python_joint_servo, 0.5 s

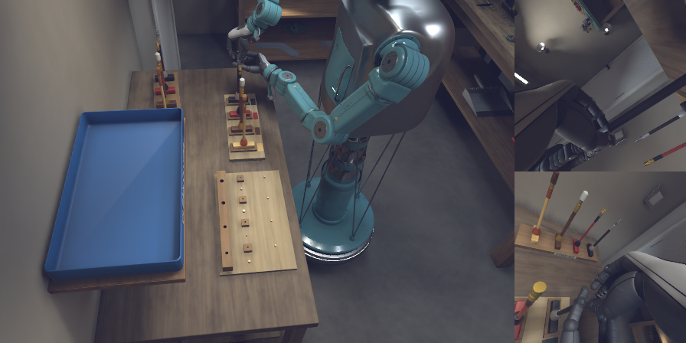R joints 107 40 -118 126 55 -89 127, 436 -208 234, 0 0 -100, 81 -58 0, 16, tips 15 31 125, 24 62 126, 6 63 125. L joints 29 -5 -72 79 -76 -20 12, 438 -226 203, 97 -26 0, 26 96 -11, 3, tips 11 -22 126, 20 -39 111, 5 -41 111. Torso joints 393. Base. Camera 536 1050 1104, -10 -63 -77, -99 11 4
right.servo_j([1.861, 0.691, -2.063, 2.199, 0.959, -1.553, 2.210])
right.gripper.move(0.016)
right.move_thumb(0.015, 0.031, 0.125)
right.move_index(0.024, 0.062, 0.126)
right.move_middle(0.006, 0.063, 0.125)
left.servo_j([0.501, -0.086, -1.258, 1.377, -1.320, -0.341, 0.208])
left.gripper.move(0.003)
left.move_thumb(0.011, -0.022, 0.126)
left.move_index(0.020, -0.039, 0.111)
left.move_middle(0.005, -0.041, 0.111)
torso.move(0.393)
base.move(0.000, 0.000, 0.000)

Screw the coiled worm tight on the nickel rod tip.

right.servo_j([2.026, 1.009, -2.279, 2.215, 0.900, -0.736, 1.088])
right.move_thumb(0.015, 0.032, 0.124)
right.move_middle(0.006, 0.062, 0.125)
left.servo_j([0.499, -0.087, -1.257, 1.372, -1.331, -0.339, 0.219])
left.gripper.move(0.000)
left.move_thumb(0.012, -0.047, 0.120)
left.move_index(0.021, -0.030, 0.104)
left.move_middle(0.004, -0.034, 0.106)
torso.move(0.394)
